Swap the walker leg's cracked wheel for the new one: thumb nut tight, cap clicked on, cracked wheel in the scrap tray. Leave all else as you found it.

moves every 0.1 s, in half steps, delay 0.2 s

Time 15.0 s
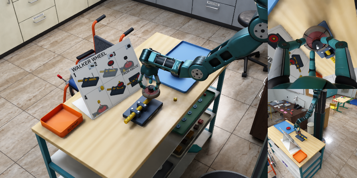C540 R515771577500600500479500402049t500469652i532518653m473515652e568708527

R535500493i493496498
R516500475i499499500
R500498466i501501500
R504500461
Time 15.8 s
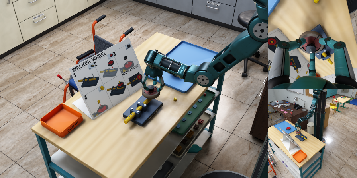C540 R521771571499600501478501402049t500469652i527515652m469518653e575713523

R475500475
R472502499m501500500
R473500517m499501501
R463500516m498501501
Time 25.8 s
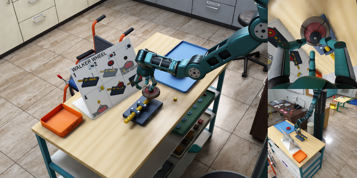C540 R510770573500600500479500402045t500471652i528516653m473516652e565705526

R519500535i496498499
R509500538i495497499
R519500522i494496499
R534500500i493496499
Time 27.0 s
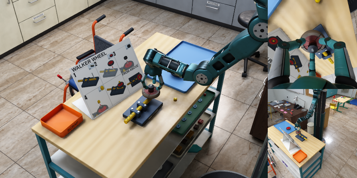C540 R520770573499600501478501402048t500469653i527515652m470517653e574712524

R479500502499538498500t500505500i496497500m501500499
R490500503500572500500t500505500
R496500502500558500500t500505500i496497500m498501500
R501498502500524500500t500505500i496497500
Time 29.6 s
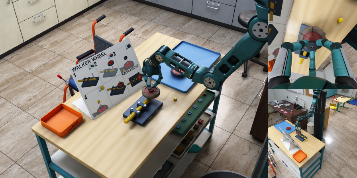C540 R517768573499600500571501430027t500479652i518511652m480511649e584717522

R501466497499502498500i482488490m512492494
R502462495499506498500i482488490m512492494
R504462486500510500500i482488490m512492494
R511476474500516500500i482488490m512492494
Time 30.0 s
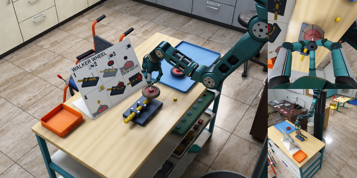C540 R517761572500600500571501430027t500479652i518510652m480511650e583717523

R517500459500522500500i483488490m512492494
R522524447500528500500i483488490m512492494
R526544434500532500500i483488490m512492494
R529558427503534501500t500517492i481487489m513491493
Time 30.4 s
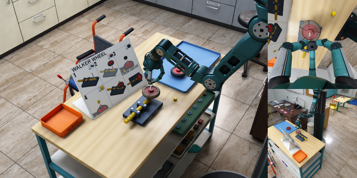C540 R519756567499600501562501422027t500479652i518510652m480511650e584718520

R528562426503536501500t500519490i479485487m516490491
R527566428500534500500t500522489i476484484m518488489
R526572434500530500500t500523488i475483483m519487488
R521578446500524500500i475483483m519488489
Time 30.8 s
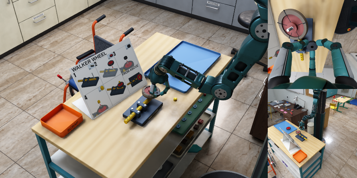C540 R525768552499600502540503409026t500479652i518510652m480511649e593723510

R514588463500516500500t500521490i478484486m516489491
R506586478500510500500t500516492i483487490m510492495
R503572489t500517492i482486489m512491494
R501552497500502500500t500520490i479485487m515490492
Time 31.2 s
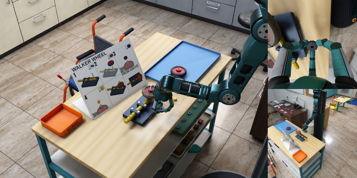C540 R529782541499600503524503403026t500479652i518510651m481511649e598724505

R500532500t500522489i477483485m518488490
R500518500501500502500t500512495i487490493m510493495
R500510500t500501500i499499500m501499500
Rt500499500i501500500m499500500
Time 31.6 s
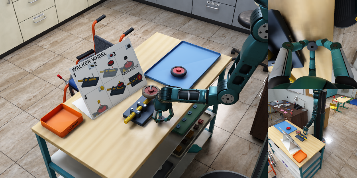C540 R530797539500600503521503402026t500479652i518510651m481511649e596724505

R500502500500502500500t500499500i501501500m499501500
R502502499500504500500t500499499i502501500m498501500
Rt500498499i502501500m498501500
R500502500t500493499i507504500m494504501
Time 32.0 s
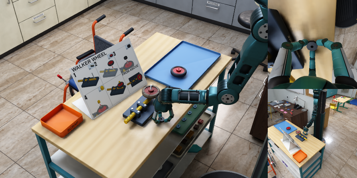C540 R530798539499600503520504402030t500477653i519511652m479512650e596724505

Rt500492500i509505501m494504502
Rt500495500i510506501
R502492499t500502501i502501502m501499502
R502476499i499499501m502499501
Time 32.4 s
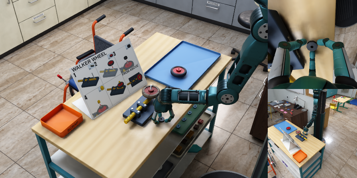C540 R530798539499600503519504402041t500470652i523513651m474515651e595724505

R497452504m503498501
R495428512500498500500t500503499i496498499m504498499
R491414525499496498500t500509497i489494496m511494496
R485410540497494499500t500501500i499500500m501500500
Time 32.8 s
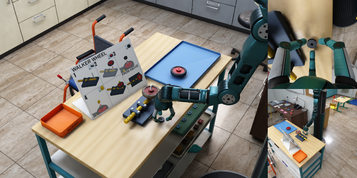C540 R530793539499600503519504402041t500472653i525514652m475515652e597724505

R478414553497492499500t500498501
R475422563499490498500
R472424570499488498500
R472426570499488498500t500499500
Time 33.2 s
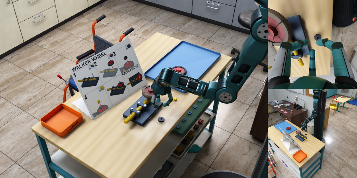C540 R527776545499600502522503403030t500476651i520511651m480512651e594723508

R474436569500490500500
R474454566500490500500
R479480557499490498500
R484510543497494499500
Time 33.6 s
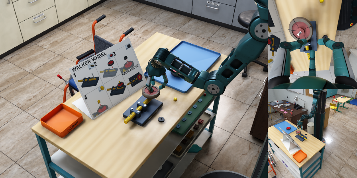C540 R521759562499600501531501405037t500473652i523513652m477513652e584719516

R489534526498496501500
R494550515
R498558505
R500554500
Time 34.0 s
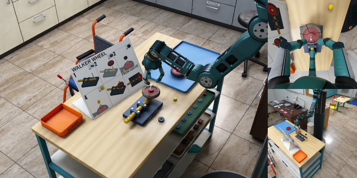C540 R517759572500600499537499407037t500473652i523513652m477513652e579715522

R500546500t500505500i496498500m504498500
R500538500
R500528500t500505500m504498500
R500514500t500505500i496498500m504498500
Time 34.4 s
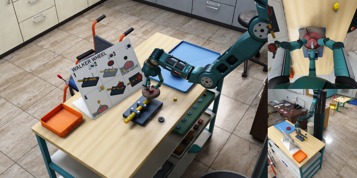C540 R517771572500600500537500407036t500474652i523513652m477513652e580716522

Rt500505500i496498500m504498500
Rt500499500i496498500m504497500
Rt500508496i490494495m511494495
Rt500518490i478488486m522487486
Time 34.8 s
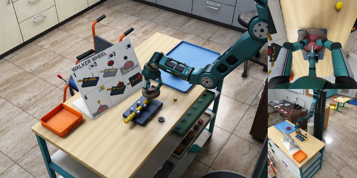C540 R517775573500600500537500407026t500480653i519511653m481511653e580716522

Rt500527485i469482477m531482476
hold
Rm530483478
Rm529483479
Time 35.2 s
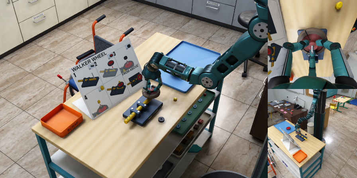C540 R517775572500600500537500407022t500481651i517510652m483510651e580716522

hold
R502496499
hold
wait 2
R502486499
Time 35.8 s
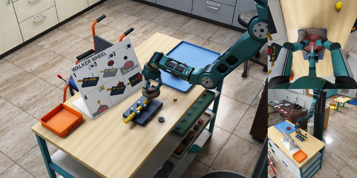C540 R517774572500600500537500407022t500481651i517510652m484510651e580716522

R502472499
R502466499
R502466499
R500464500
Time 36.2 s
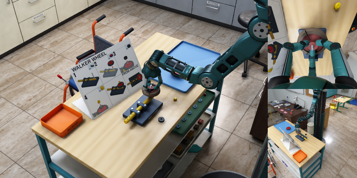C540 R517771572500600500537500407022t500481651i517510652m484510651e580716522

R502464499
R502464499
R500464500
R500464500
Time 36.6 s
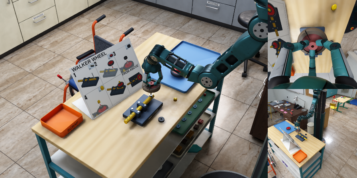C540 R517764572500600500537500407022t500481651i517510652m484509651e579716522

R500462500
R496454500500498500500
R488442502502496499500
R470428503503490501500
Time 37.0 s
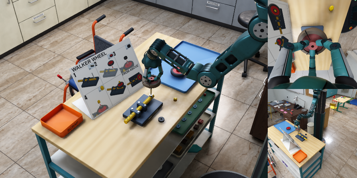C540 R517755572500600500537500407022t500481651i517510652m484509651e578715523

R450422504503484501500
R436422507503482501500t500524487i470481477m529484480
R431424508503480501500
R430424506503478501500
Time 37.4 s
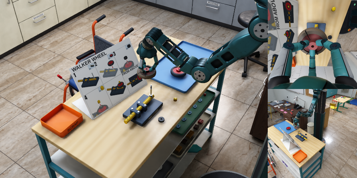C540 R511742573499600502543502410022t500481651i517510652m484509651e571710526

R430424506502478504500
R430424506502480504500
R431424508504480503500
R430422509505478504500
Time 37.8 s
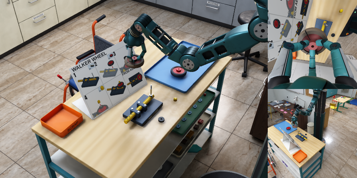C540 R493724575498600503559504419022t500481651i517510652m484510651e559698531

R429424507503478505500
R430424506503480505500
R431424508502480504500i470481477
R436426507502480504500i470481477
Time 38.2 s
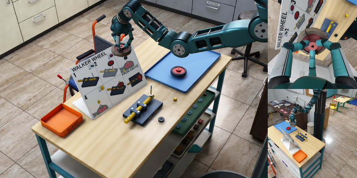C540 R478707577495600505571507430022t500481651i517510652m484510651e548682534

R440432507503482505500i470481477
R454450504502486504500i470481477
R471468502502490504500i470481477m529484480
R488484502i470481477m529484480
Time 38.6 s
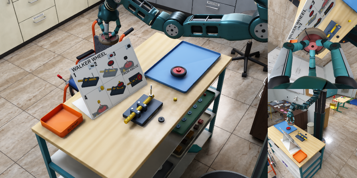C540 R464692578492600506580510441022t500481651i517510652m484510651e540660537

Ri470481477m529484480
Ri470481477m529484480
Ri470481477m529484480
Ri470481477m529484480
